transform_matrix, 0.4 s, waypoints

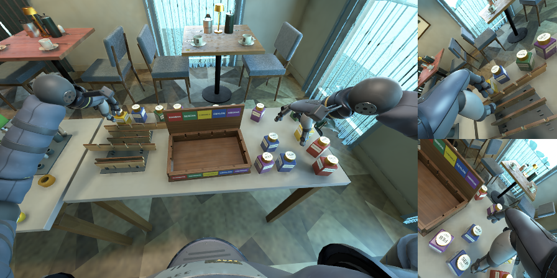R 451 -302 174, 0 0 -100, 96 29 0, 96, tips 15 -11 123, 23 106 124, 6 106 125, -10 40 66, -21 39 59. L 596 312 150, 7 0 -100, -100 0 -7, 18, tips 15 -30 124, 24 -63 126, 7 -63 125, -10 -40 67, -21 -39 59. Base. Head -5 51. Camera 126 -6 552, 63 -5 -78, -9 -100 0
right matrix: -0.287 0.958 -0.002 0.451 0.958 0.287 0.000 -0.302 0.000 -0.002 -1.000 0.174; gripper: 0.096; thumb: 0.015 -0.011 0.123; index: 0.023 0.106 0.124; middle: 0.006 0.106 0.125; ring: -0.010 0.040 0.066; little: -0.021 0.039 0.059
left matrix: -0.002 -0.998 0.070 0.596 -1.000 0.002 -0.003 0.312 0.003 -0.070 -0.998 0.150; gripper: 0.018; thumb: 0.015 -0.030 0.124; index: 0.024 -0.063 0.126; middle: 0.007 -0.063 0.125; ring: -0.010 -0.040 0.067; little: -0.021 -0.039 0.059
base: 0.000 0.000 0.000
head: -0.085 0.887

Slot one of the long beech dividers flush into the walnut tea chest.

right matrix: -0.286 0.958 0.000 0.451 0.958 0.286 0.000 -0.302 0.000 0.000 -1.000 0.174; thumb: 0.015 -0.012 0.123; middle: 0.006 0.105 0.125; ring: -0.010 0.040 0.067
left matrix: 0.003 -0.993 0.122 0.656 -1.000 -0.004 -0.006 0.278 0.006 -0.122 -0.992 0.069; thumb: 0.015 -0.029 0.124; ring: -0.010 -0.041 0.067; little: -0.021 -0.040 0.059
head: -0.084 0.885
